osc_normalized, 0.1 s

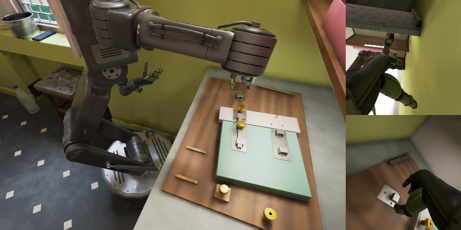R 490 -239 868, -2 -8 -100, 92 -40 1, 33, tips 15 13 124, 15 80 125, 6 43 74, -10 40 66, -21 39 60. L 228 189 797, 62 29 73, -45 89 3, 96, tips 15 12 123, 21 -106 124, 4 -106 125, -13 -107 122, -28 -104 102. Base. Camera -2 -711 1344, 24 65 -72, 92 -38 -3

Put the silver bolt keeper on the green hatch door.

[0.000, 0.000, 0.000, 0.000, 0.000, 0.000, 0.31, 0.000, 0.000, 0.000, 0.000, 0.000, 0.000, 0.000, 0.000, 0.000, 0.000, 0.000, 0.000, 0.000, 0.000, 0.000, 0.000, 0.000, 0.000, 0.000, 0.000, 0.000, -1.00, 0.000, 0.000, 0.000, 0.000, 0.000, 0.000, 0.000, 0.000, 0.000, 0.000, 0.000, 0.000, 0.000, 0.000, 0.000, 0.000, 0.000, 0.000]
